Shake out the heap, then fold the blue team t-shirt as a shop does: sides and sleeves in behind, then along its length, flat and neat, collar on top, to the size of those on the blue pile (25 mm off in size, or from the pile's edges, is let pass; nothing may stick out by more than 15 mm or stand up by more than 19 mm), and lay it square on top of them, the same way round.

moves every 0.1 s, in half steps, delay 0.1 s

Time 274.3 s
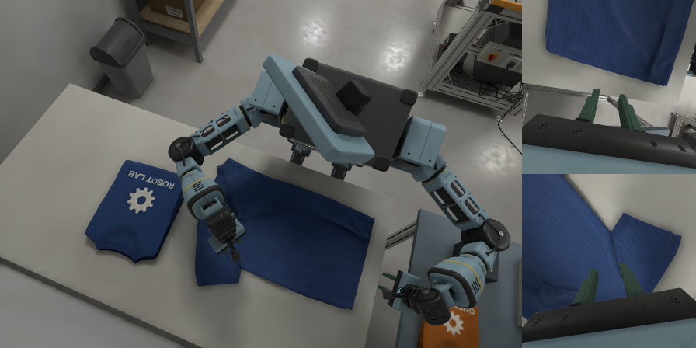C565 R484768304513599489423503436039e444735376 L612768276482591537534471589033e680729305

R471488470498466498500 L469488470488502503500
R471486470496468498500 L469488470488500503503
R472486468497468496500 L469488470486500502500
R472488468497466496500 L469488470486500502500
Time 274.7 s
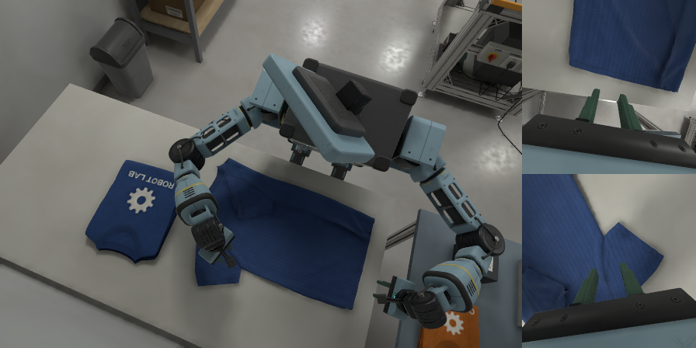C565 R478765297517598491441503419039e446732373 L605765269480594529535480591036e675729301

R471488470496466498500 L467486470488500503500
R471488470496468498500 L467486470488500503500
R471486470496468498500 L467488470488502503500e477488487
R472486468496468498500 L469488470487502504503
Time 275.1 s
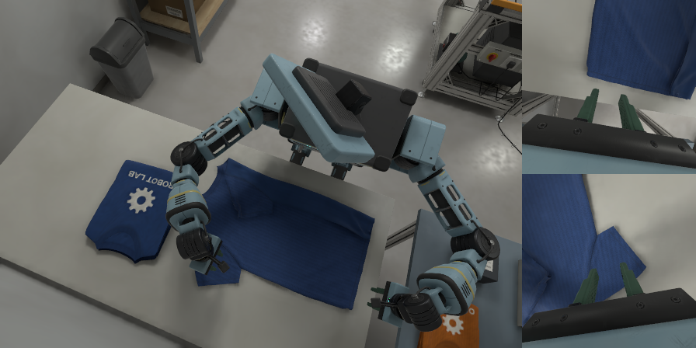C565 R471762291522597493463502407039e449729368 L598762263478596519535489593036e669728298

R470486468496468498500 L469486470487500504500
R471488472498470500500 L471488470488500503500
R484492484498480500500 L480492481
R495498493
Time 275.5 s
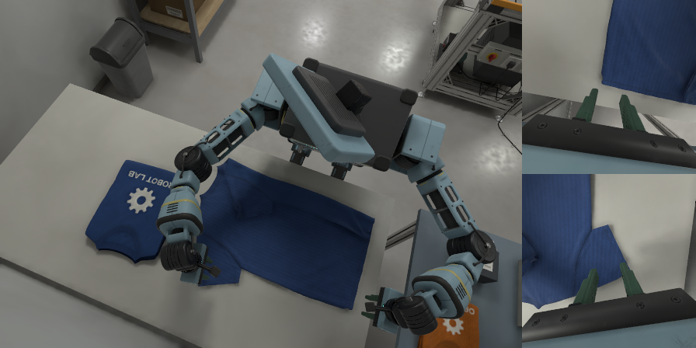C565 R465760284526597497486501401039e454724361 L591759256476597511536499593039e664726295

hold
hold
R489540493499490506500 L494540503497500496497
R476578483501480510497 L489580507495500491500
